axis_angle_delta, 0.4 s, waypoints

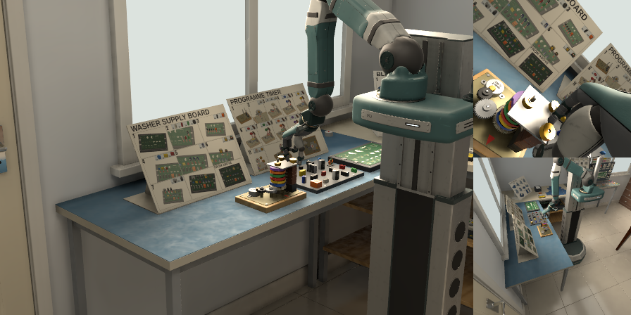R -5 -423 916, -6 0 -100, -10 -100 0, 22, tips 15 21 124, 15 72 125, 6 43 73. Base. Camera 1664 1004 1625, -67 -68 -31, -71 70 -1

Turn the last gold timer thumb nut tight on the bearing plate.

position: -0.2 0.1 0.0; rotation: -0.04 -0.58 -0.82 6.1; gripper: 2.1; thumb: 0.0 0.0 0.0; index: 0.0 -0.1 0.0; middle: 0.0 0.0 0.0
base: 0.0 0.0 0.0
